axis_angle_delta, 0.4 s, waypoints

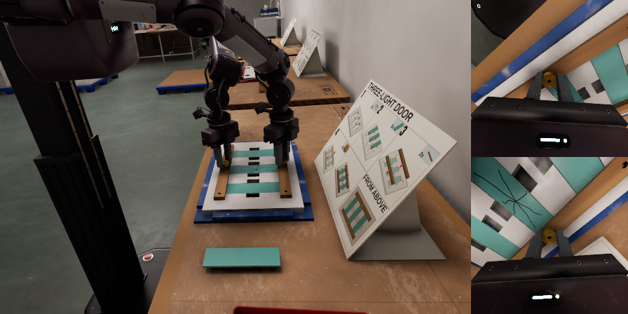R 525 33 48, 0 0 -100, 66 75 0, 25. L 346 38 48, 0 0 -100, 66 75 0, 25. Base. Camera 465 -772 489, -9 88 -46, 99 5 -9

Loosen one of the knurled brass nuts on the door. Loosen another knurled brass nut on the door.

right position: -0.1 0.0 0.0; rotation: -0.01 0.01 1.00 5.8; gripper: 3.7
left position: 0.1 -0.2 -0.1; rotation: -0.01 0.01 1.00 6.0; gripper: 3.7
base: 0.0 0.0 0.0
